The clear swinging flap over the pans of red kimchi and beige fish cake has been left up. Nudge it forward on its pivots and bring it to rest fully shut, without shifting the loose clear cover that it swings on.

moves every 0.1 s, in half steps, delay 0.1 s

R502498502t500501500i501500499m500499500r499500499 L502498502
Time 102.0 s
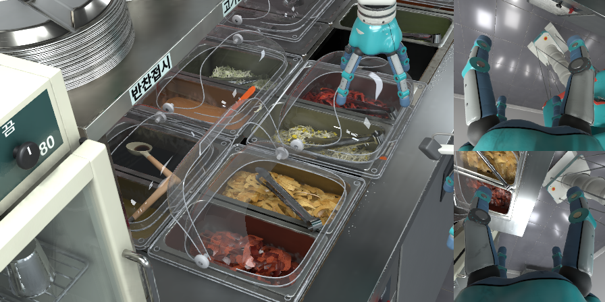C539 R545677502500600499556499417126t500427623i572500623m500572623r428500623e566623572 L569672413500600499443501582126t500573623i573500623m500427623r427500623e627629371

Ri512500494m500497501r488500494
Rt500519506i514500493m500485505r486500493
Rt500523506i514500492m500485504r486500492
Rt500521505i512500492m500485504r488500492
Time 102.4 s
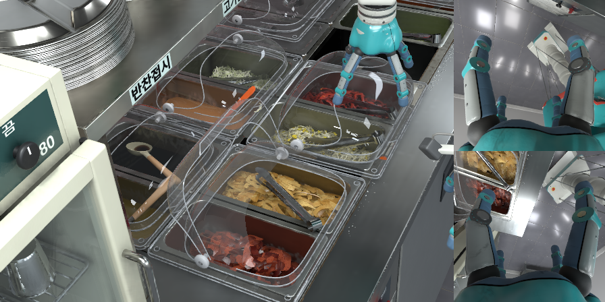C539 R545677502500600499556499417107t500442628i585500617m500562627r415500617e566623572 L569672413501600499443501582126t500573623i573500623m500427623r427500623e627629371

Rt500511501i510500492m500485502r490500492
Rt500507500i510500492m500485502r490500492
Rt500505500i507500494m500485501r493500494
Rt500506499i505500496m500485500r495500496
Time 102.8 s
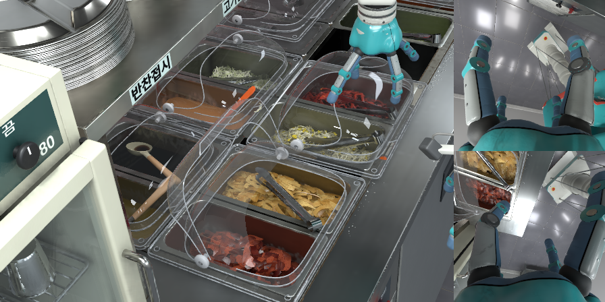C539 R545677502500600499556499417077t500455629i596500609m500546629r404500609e566623572 L569672413501600499443501582126t500573623i573500623m500427623r427500623e627629371

Rt500507498m500485499
Rt500508498i501500499m500485499r499500499
Rt500509497i500500499m500487498r500500499
Rt500509496i502500498m500490497r498500498
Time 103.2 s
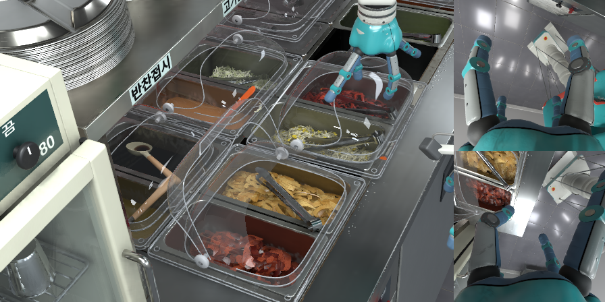C539 R545677502500600499556499417051t500464627i597500607m500529628r403500607e566623572 L569672413501600499443501582126t500573623i573500623m500427623r427500623e627629371

Rt500508496i504500496r496500496
Rm500495497
Ri502500498m500495497r498500498
R502494502
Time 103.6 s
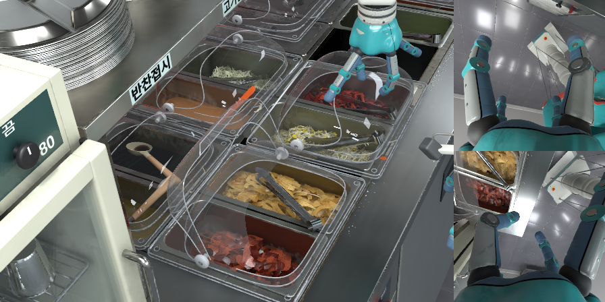C539 R545677502500600499556499417036t500472623i601500604m500521624r399500604e566623572 L569672413501600499443501582126t500573623i573500623m500427623r427500623e627629371

hold
hold
R501500504
R500506522503498504500
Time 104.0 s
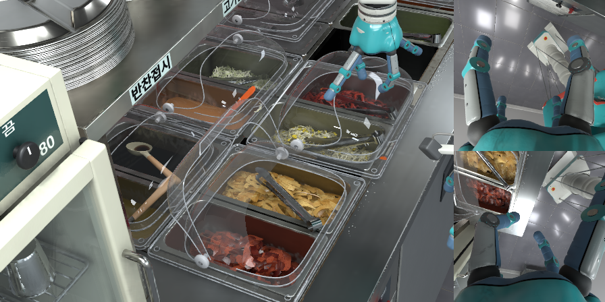C539 R545677503500600499556499417034t500472623i601500604m500519623r399500604e566623572 L569672413501600499443501582126t500573623i573500623m500427623r427500623e627629371

R498514547505494505500
R494522570508490509500 L500496502
R489528587510488512500
R480532589511486514500
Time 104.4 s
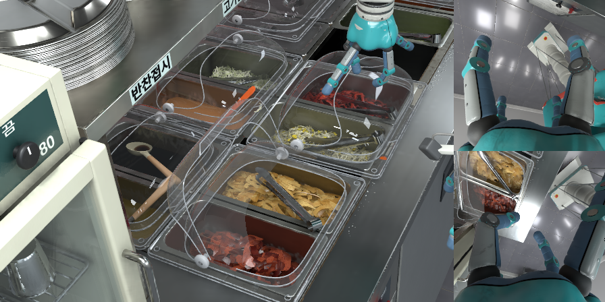C539 R543682517494600504561507421033t500472623i601500604m500519623r399500604e565640584 L569672413501600499443501582126t500573623i573500623m500427623r427500623e627629371

R469534585513486514500e504616546
R455538577515484516500e522570533
R441540566517484517500e532528529
R427540548517482517500e521500514
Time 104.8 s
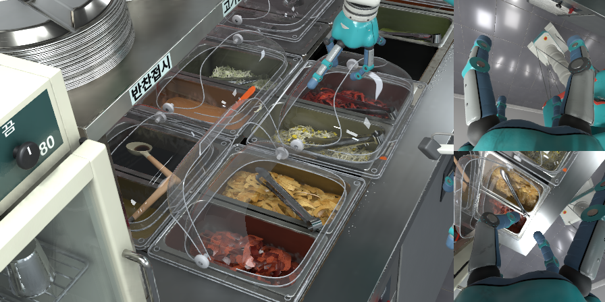C539 R533691534482597513568522430033t500472623i601500604m500519623r399500604e568658592 L569672413501600499443501582126t500573623i573500623m500427623r427500623e627629371

R418538531515482516500e506484501
R411536512515484516500
R406536499513486514500
R408532486510486512500
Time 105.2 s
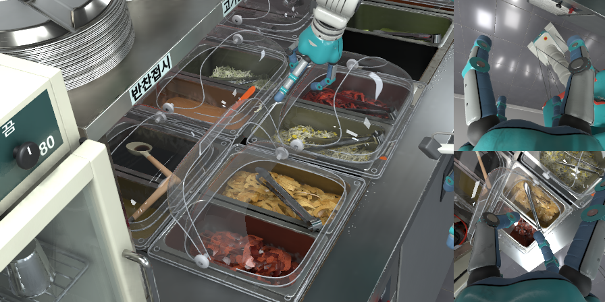C539 R513700538470593521573537442033t500472623i601500604m500519623r399500604e567650589 L569672413501600499443501582126t500573623i573500623m500427623r427500623e627629371

R407530478510486512500
R407526470508488513500e459398400
R410524465508490511500e456426392
R416522462508490509500
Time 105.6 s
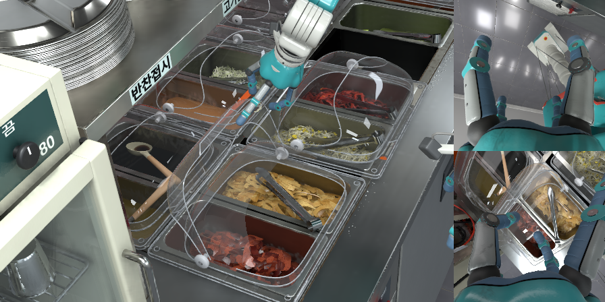C539 R493706533460588525574547452033t500472623i601500604m500519623r399500604e558630569 L569672413500600499443501582126t500573623i573500623m500427623r427500623e627629371

R424520463505492507500
R439514468503494508500
R455508476501494506500
R475504486
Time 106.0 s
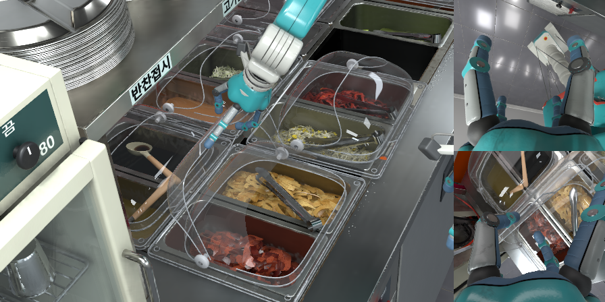C539 R478710526454585526574552458033t500472623i601500604m500519623r399500604e551628553 L569672413501600499443501582126t500573623i573500623m500427623r427500623e627629371

R493500497500500502500
R502496500
hold
hold
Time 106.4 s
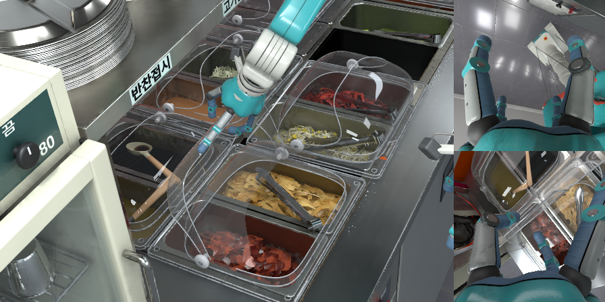C539 R477710525454585526574553458033t500472623i601500604m500519623r399500604e550628551 L569672413501600499443501582126t500573623i573500623m500427623r427500623e627629371

hold
R517492515496500501500
R534486528494500503500
R553482543491500506500
R562478552489500506500
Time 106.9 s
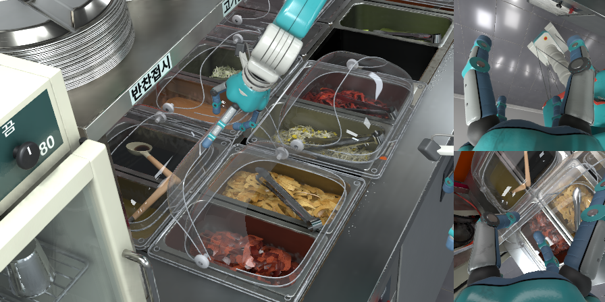C539 R482709529452585524573553457033t500472623i601500604m500519623r399500604e555628563 L569672413501600499443501582126t500573623i573500623m500427623r427500623e627629371

R562478550489500506500
R557482543491500506500
R545486535493500505500e543622594
R536488528493500505500
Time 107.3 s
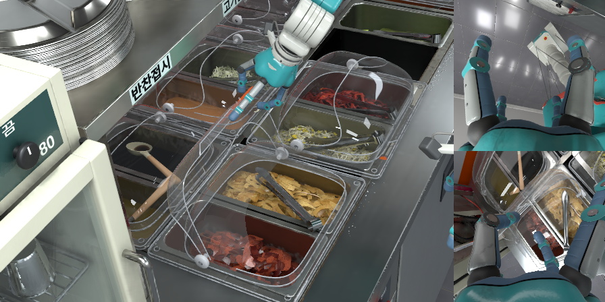C539 R495705539449584516571552453033t500472623i601500604m500519623r399500604e566650589 L569672413501600499443501582126t500573623i573500623m500427623r427500623e627629371

R522492518
R507494507
hold
hold
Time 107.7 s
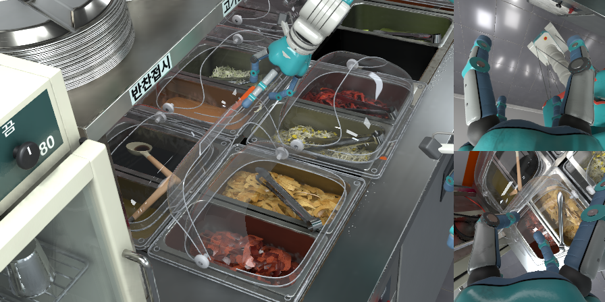C539 R498704542447584514570553452033t500472623i601500604m500519623r399500604e570657593 L569672413501600499443501582126t500573623i573500623m500427623r427500623e627629371

hold
R502498502e498512500
Re496532503
Re494544501
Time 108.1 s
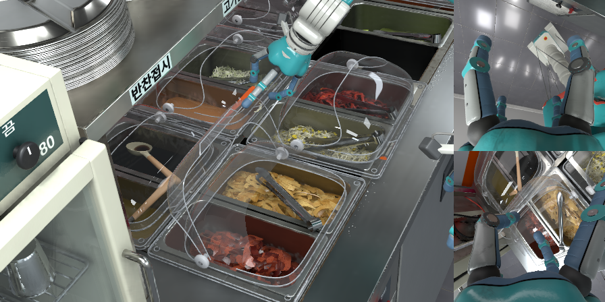C539 R498704542447584515570553452033t500472623i601500604m500519623r399500604e569660593 L569672413501600499443501582126t500573623i573500623m500427623r427500623e627629371

Re494548499
R500496502500502500500e492552499
Re493548495
hold
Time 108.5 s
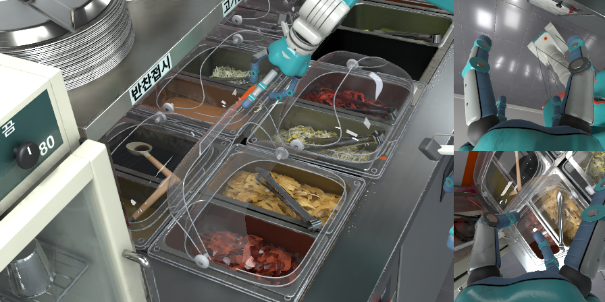C539 R498704542447584515570552451033t500472623i601500604m500519623r399500604e568671593 L569672413501600499443501582126t500573623i573500623m500427623r427500623e627629371

hold
hold
R502498500
hold
R497498496
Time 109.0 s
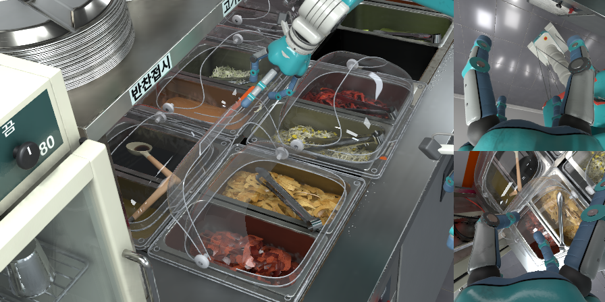C539 R498704542448584515570552451033t500472623i601500604m500519623r399500604e568671593 L569672413501600499443501582126t500573623i573500623m500427623r427500623e627629371

R483504487502498500500
R467508475504498497500
R456510469506500497500e453478464
R449510467506500497500e447516455 Le500502500
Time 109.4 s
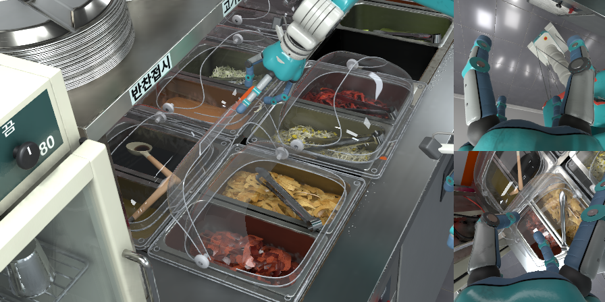C539 R493706538448584516571553453033t500472623i601500604m500519623r399500604e561667588 L569672413501600499443501582126t500573623i573500623m500427623r427500623e627629371

R447512463506500497500e444540449
R446512459508498497500e445550441
R448510461508498497500e450544440
R457508465506500497500e460528446
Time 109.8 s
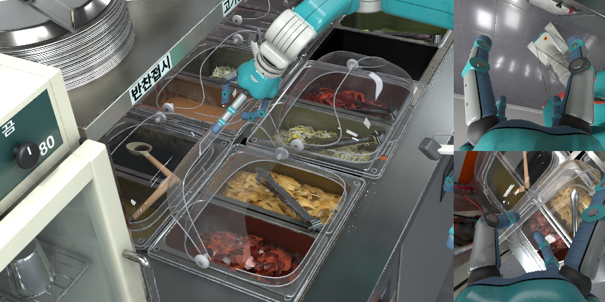C539 R481709530451585521573553456033t500472623i601500604m500519623r399500604e549676575 L569671413500600499443501582126t500573623i573500623m500427623r427500623e627629371

R472506479504500499500
R488500490
hold
hold
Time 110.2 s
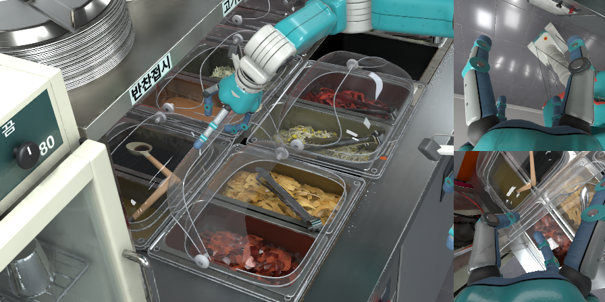C539 R476710526452585523573553458033t500472623i601500604m500519623r399500604e545678570 L569672413501600499443501582126t500573623i573500623m500427623r427500623e627629371

hold
R499510504
R499522506500498498500
R499528506
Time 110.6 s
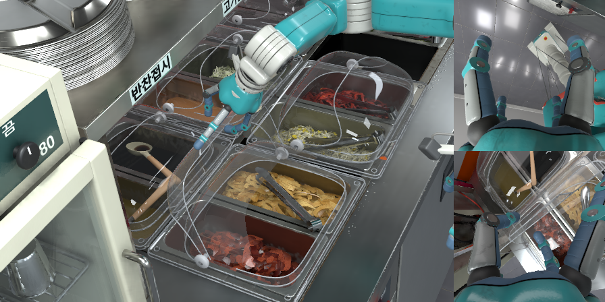C539 R475712526452585523574553458033t500472623i601500604m500519623r399500604e546679571 L569672413501600499443501582126t500573623i573500623m500427623r427500623e627629371

R501526504
R502520500
R508514497
R517506493
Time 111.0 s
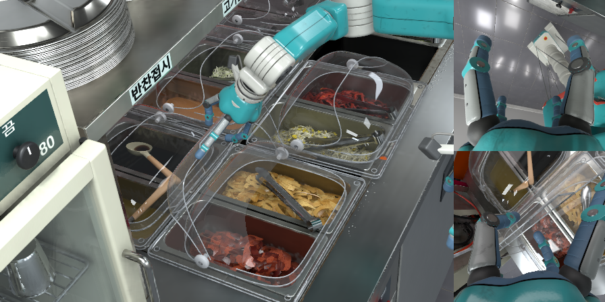C539 R475718527453585522574552458033t500472623i601500604m500519623r399500604e546681571 L569672413501600499443501582126t500573623i573500623m500427623r427500623e627629371

R526498489502500502500
R536492483503500504500
R543492478503500506500
R550492473503500508500
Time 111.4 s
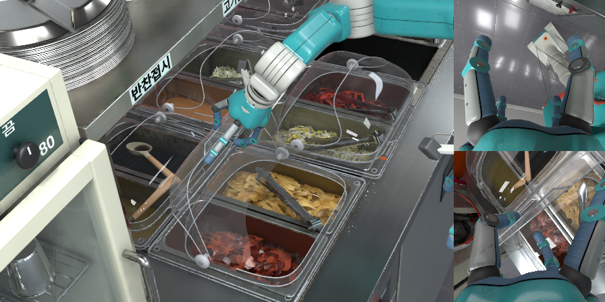C539 R482718523451584524573554459034t500471623i601500604m500519623r399500604e547682572 L569672413501600499443501582126t500573623i573500623m500427623r427500623e627629371

R557496469504500509500t500501500
R559500467506500509500e495498495
R559506467506500509500e490486492
R559510467504500509500e487484486
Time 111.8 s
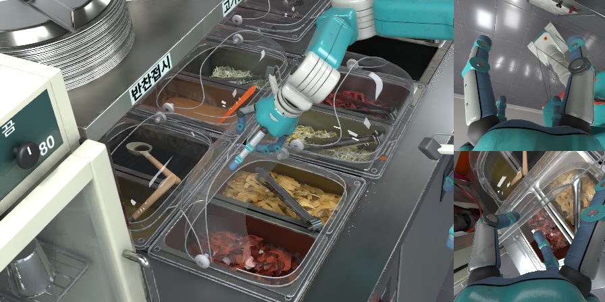C539 R494718516445579527569561461034t500472623i601500604m500519623r399500604e546681570 L569672413501600499443501582126t500573623i573500623m500427623r427500623e627629371

R557516469503500508500e485486482
R552518472503500508500e484492477
R546520475503500508500e483496475
R539518481503500506500e485498474
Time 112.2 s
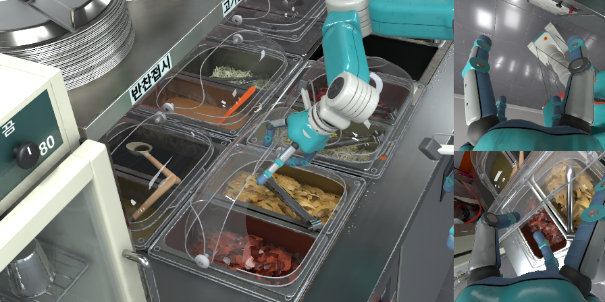C539 R505722510440574529565567463033t500472623i601500604m500519623r399500604e542679566 L569672413501600499443501582126t500573623i573500623m500427623r427500623e627629371

R530514486503500504500e488500478
R517508493e494500487
Rm500499500
Rm500498500
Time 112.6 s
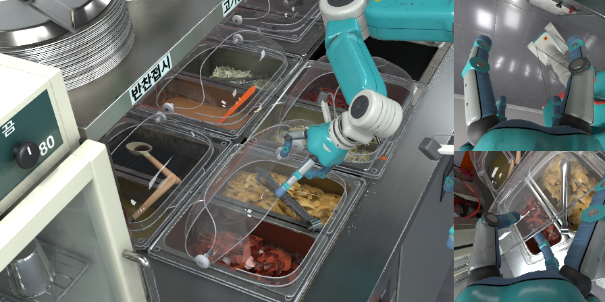C539 R510725507438572531563569465034t500472623i601500604m500519623r399500604e541679563 L569672413501600499443501582126t500573623i573500623m500427623r427500623e627629371

hold
Rt500488500m500497499
Rt500478501
Rt500478501m500497498
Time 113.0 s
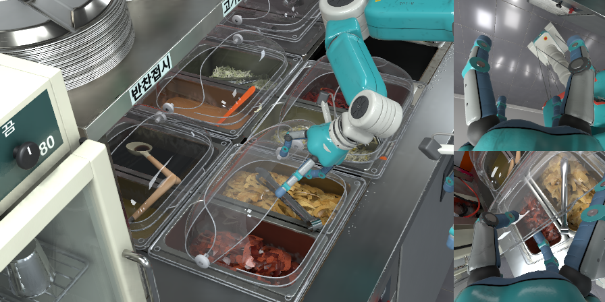C539 R510725507438572531563569465042t500462624i601500604m500518623r399500604e541679563 L569672413501600499443501582126t500573623i573500623m500427623r427500623e627629371

Rt500477498m500498498
Rt500477496m500499499
Rt500478494m500501500
Rt500481494m500502501
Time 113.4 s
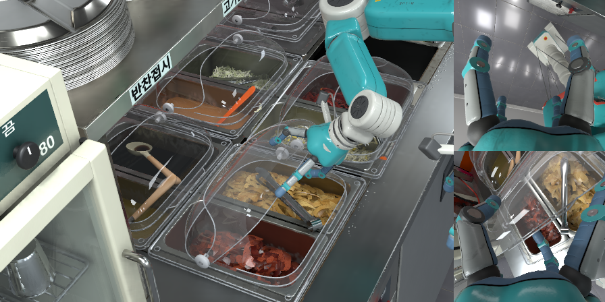C539 R510725507438572531563569465070t500433621i601500604m500517622r399500604e541679563 L569672413501600499443501582126t500573623i573500623m500427623r427500623e627629371

Rt500486495
Rt500490496m500501501
Rt500492497m500501501
Rt500494497m500501501
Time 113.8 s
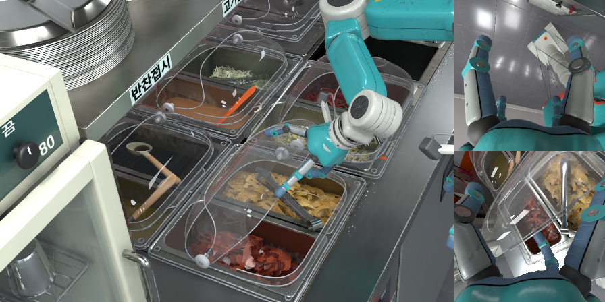C539 R510725507438572531563569465087t500419616i601500604m500519623r399500604e541679563 L569672413501600499443501582126t500573623i573500623m500427623r427500623e627629371

Rt500494498m500500501
Rt500494497
R502500500t500494497m500498499
R509508494t500494497m500496498e496504491
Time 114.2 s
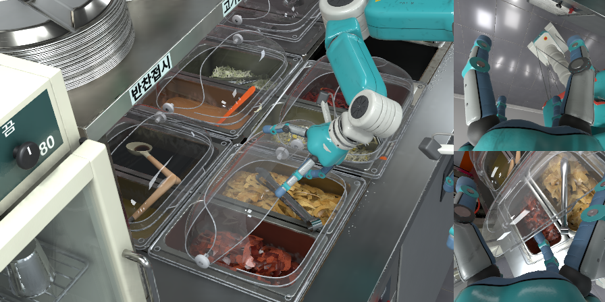C539 R510725507438572531563569465094t500412613i601500604m500519624r399500604e541679563 L569672413501600499443501582126t500573623i573500623m500427623r427500623e627629371

R519520491500502500500e491502483
R524530486t500495497m500499499e488504478
R530540484t500494496e489512475
R530544484498500498500t500494495m500502500e491514475
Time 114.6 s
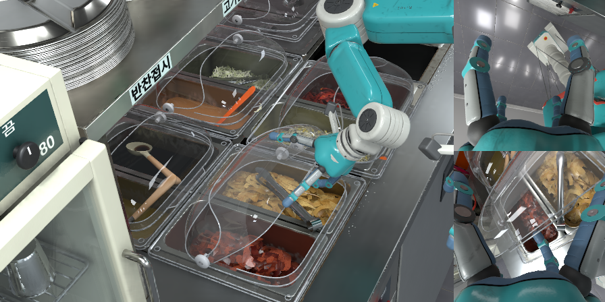C539 R515732504438572531563569464099t500405609i601500604m500517623r399500604e539680558 L569672413501600499443501582126t500573623i573500623m500427623r427500623e627629371

R526546487t500494495m500503501e491512475
R524548487502500502500t500495495e490518469
R522548488503500508500m500501501e491524463
R521550490504500509500t500500499m500498500e493526461
